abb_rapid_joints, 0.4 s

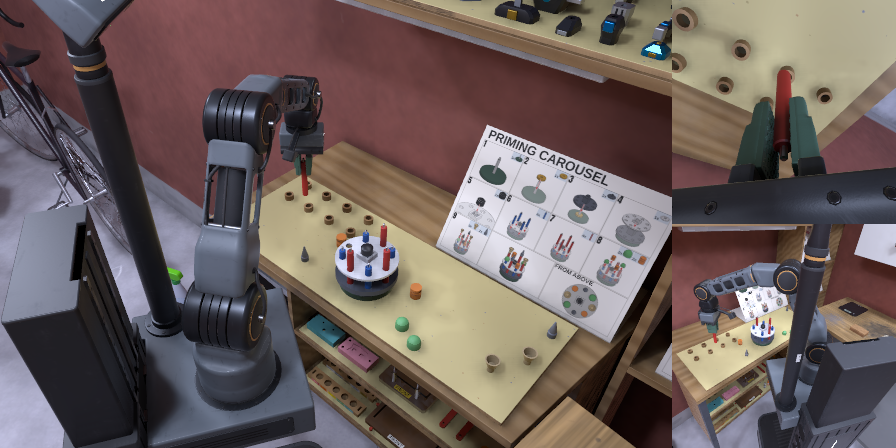R joints -62 25 91 0 65 -11, 287 427 166, -1 0 -100, -96 29 1, 13. Torso joints 531. Base. Camera 79 -675 922, 19 74 -64, 97 -26 -2
MoveAbsJ [-61.8,24.6,90.6,0.4,64.8,-11.5], vmax, fine, tool0;
g_MoveTo 12.7;
Set_torso [531.2];
Set_base [0.0,0.0,0.0];

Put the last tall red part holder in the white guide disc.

MoveAbsJ [-53.0,12.6,105.7,0.2,62.1,-20.2], vmax, fine, tool0;
g_MoveTo 0.0;
